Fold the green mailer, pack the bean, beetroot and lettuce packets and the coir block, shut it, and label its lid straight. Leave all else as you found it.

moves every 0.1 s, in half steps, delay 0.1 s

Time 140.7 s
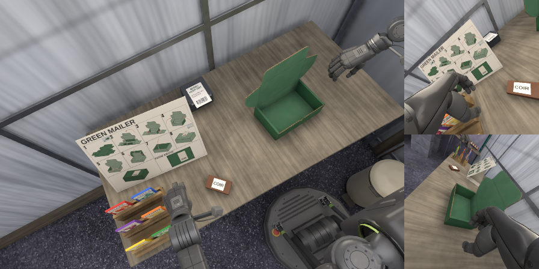C566 R615708394493600498402493482041t515519625i521575625m504575625r488576621l473578609e704665359 L460710280496599511542511410039t515480624i524426625m506426625r490460566l479461560e504652184

L430502419
L433508423500496500500
L440520431498496501500
L450534442498496501500
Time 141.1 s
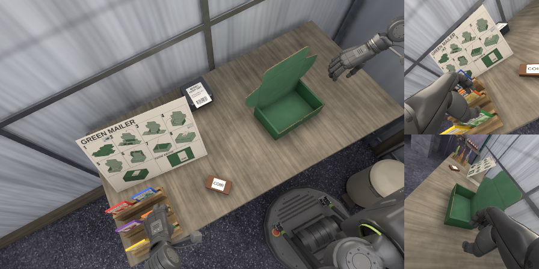C566 R615708394493600498402493482041t515519625i521575625m504575625r488576621l473578609e704664359 L446711263496599510545511411039t515480624i524426625m506426625r490459566l479461560e508654180

L464530461
L484516482
hold
hold
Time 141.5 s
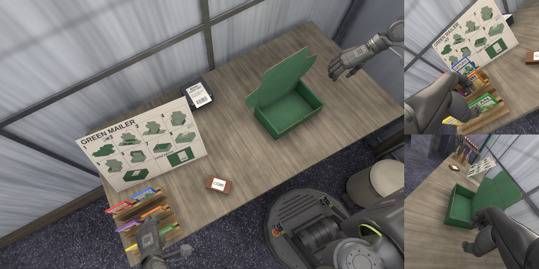C566 R615708394493600498402493482041t515519625i521575625m504575625r488576621l473578609e704664359 L439717256496599510546511412039t515480624i524426625m506426625r490459566l479461560e508655180

hold
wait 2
L501498504
hold
L501496504
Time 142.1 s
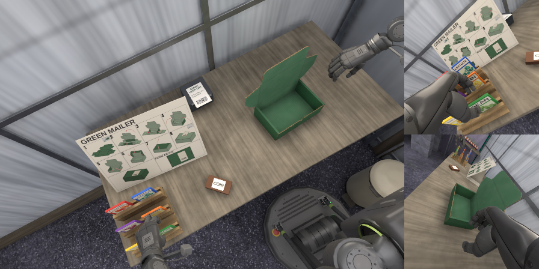C566 R615708394493600498402493482041t515519625i521575625m504575625r488576621l473578609e704664359 L439717256496599510546511412039t515480624i524426625m506426625r490459566l479461560e508655180

hold
hold
L503498501
L503500501t500497500i500502500m500503500
L503514501t500495500i500505500m500505500
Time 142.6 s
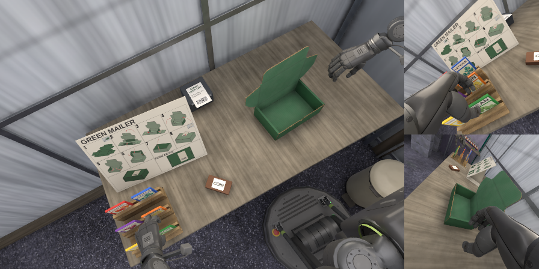C566 R615708394493600498402493482041t515519625i521575625m504575625r488576621l473578609e704664359 L439716256496599510546511412039t515480624i524426625m506426625r490459566l479461560e508655180

L500530500
L500536500500502500500t500496500i500505500m500505500
L500536500500504500500t500496500i500505500m500505500
L500522500m500505500
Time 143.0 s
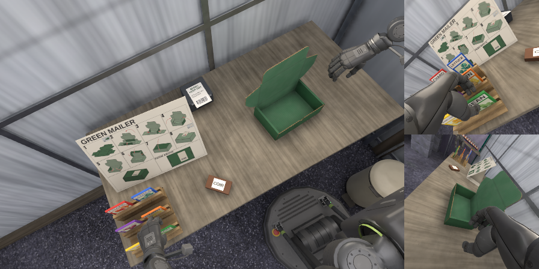C566 R615708394493600498402493482041t515519625i521575625m504575625r488576621l473578609e704664359 L439723256496599510545510411028t515475624i524432625m506432625r490459566l479461560e507656181

Lt500496500i500505500m500505500
Lt500496500i500505500m500505500
Lt500496500i500505500m500505500
Lt500496500i500505500m500505500
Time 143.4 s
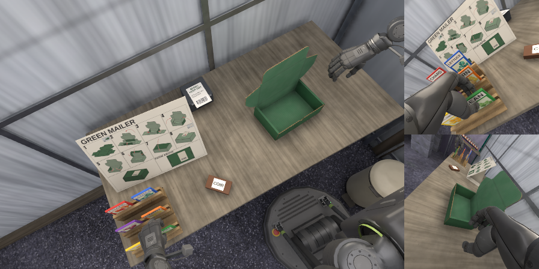C566 R615708394493600498402493482041t515519625i521575625m504575625r488576621l473578609e704664359 L439725256496599510544511411017t515470624i524438625m506438625r490459566l479461560e506657181

Lt500496500i500505500m500505500
Lt500496500i500505500m500505500
Lt499496500i500505500m500505500
Lt499496500i500505500m500505500
